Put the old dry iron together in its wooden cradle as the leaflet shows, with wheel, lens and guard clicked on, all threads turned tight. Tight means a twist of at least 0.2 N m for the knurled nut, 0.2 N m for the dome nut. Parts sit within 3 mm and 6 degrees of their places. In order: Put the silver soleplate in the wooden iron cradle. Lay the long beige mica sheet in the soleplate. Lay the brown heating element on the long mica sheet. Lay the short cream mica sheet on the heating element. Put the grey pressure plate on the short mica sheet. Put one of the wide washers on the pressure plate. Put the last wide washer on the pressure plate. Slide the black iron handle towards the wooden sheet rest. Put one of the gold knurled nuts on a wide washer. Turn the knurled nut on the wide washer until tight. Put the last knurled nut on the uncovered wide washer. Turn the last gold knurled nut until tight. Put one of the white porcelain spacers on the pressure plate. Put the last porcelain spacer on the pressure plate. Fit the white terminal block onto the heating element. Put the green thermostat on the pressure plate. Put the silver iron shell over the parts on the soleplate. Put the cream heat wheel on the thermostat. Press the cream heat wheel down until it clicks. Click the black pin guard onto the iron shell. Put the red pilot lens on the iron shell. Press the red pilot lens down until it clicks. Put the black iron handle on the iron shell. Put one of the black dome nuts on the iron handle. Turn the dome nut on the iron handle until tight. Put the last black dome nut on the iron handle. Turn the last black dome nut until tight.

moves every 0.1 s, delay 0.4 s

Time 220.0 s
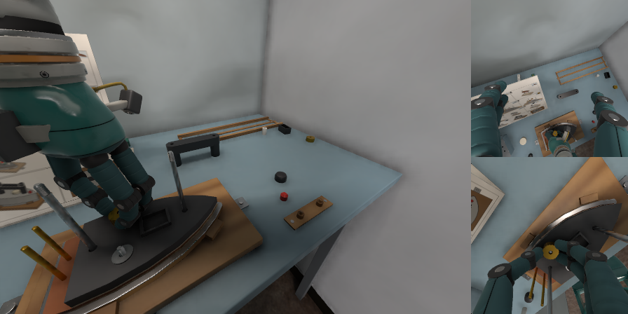C532 R463541284500600500599500489018t500482645i512517647m488517647e523439285 L441458328499586550599494512126t500575645i512426647m488426647e389433252 E492532

Ri500501500
Rt500499501i500502500m500501501
hold
Rt500499501m500501501
R500501500
Rt500499500
hold
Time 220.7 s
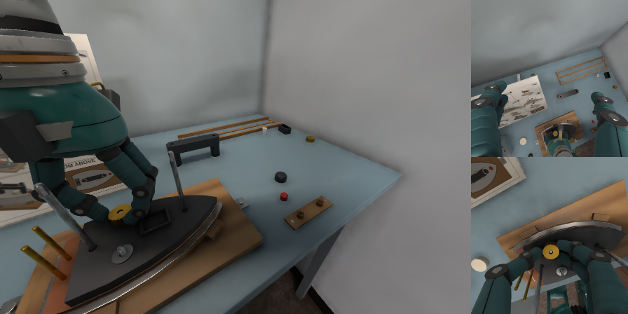C532 R463542284500600500599500515024t500479645i512520646m488520646e524441286 L441458328499586550599494512126t500575645i512426647m488426647e389433252 E492532

hold
Rt500505500i500496500m500495500
Rt500505500
Rt500505500i500496500m500495500
Rt500501500i500496500m500499500
Rt500506498i500496499m500495498
Rt500520491i500486494m500484493
